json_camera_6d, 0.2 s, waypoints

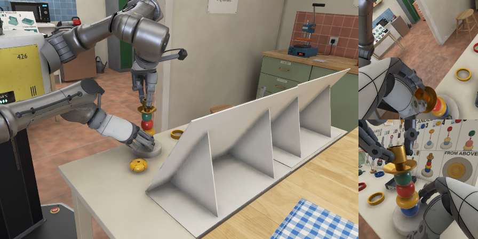R -133 72 894, 30 49 82, 86 22 -46, 77, tips 11 4 134, 26 98 136, 7 98 135, -11 44 71. L -101 -59 855, -5 91 41, 36 40 -84, 20, tips 15 -29 134, 26 -65 136, 7 -65 135, -11 -47 60. Base. Camera 473, 5 -91 -40
{"right": {"position": [-0.133, 0.072, 0.894], "rotation": [0.407, -0.841, 0.357, 0.862, 0.223, -0.455], "gripper": 0.077, "thumb": [0.011, 0.004, 0.134], "index": [0.026, 0.098, 0.136], "middle": [0.007, 0.098, 0.135], "ring": [-0.011, 0.044, 0.071]}, "left": {"position": [-0.101, -0.059, 0.855], "rotation": [0.930, -0.104, 0.351, 0.363, 0.398, -0.843], "gripper": 0.020, "thumb": [0.015, -0.029, 0.134], "index": [0.026, -0.065, 0.136], "middle": [0.007, -0.065, 0.135], "ring": [-0.011, -0.047, 0.060]}, "base": [0.000, 0.000, 0.000]}

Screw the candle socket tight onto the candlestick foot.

{"right": {"position": [-0.134, 0.078, 0.896], "rotation": [0.425, -0.834, 0.352, 0.859, 0.248, -0.449], "gripper": 0.079, "thumb": [0.010, 0.004, 0.134], "index": [0.026, 0.098, 0.136], "middle": [0.003, 0.101, 0.136], "ring": [-0.011, 0.044, 0.071]}, "left": {"position": [-0.101, -0.058, 0.855], "rotation": [0.928, -0.106, 0.357, 0.369, 0.393, -0.842], "gripper": 0.004, "thumb": [0.014, -0.038, 0.132], "index": [0.025, -0.060, 0.134], "middle": [0.007, -0.061, 0.134], "ring": [-0.012, -0.046, 0.060]}, "base": [0.000, 0.000, 0.000]}
